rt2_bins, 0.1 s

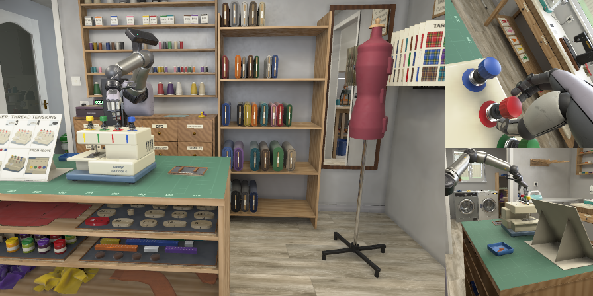R 196 -694 262, 0 1 -100, 29 -96 -1, 36, tips 13 15 105, 20 64 105, 5 64 105, -8 34 55. Base. Camera 722 -1871 388, -7 98 -21, 100 8 0

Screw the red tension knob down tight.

0 128 128 128 128 127 167 141 128 128 128 128 128 128 128 128 128 128 128 128 128 128 128
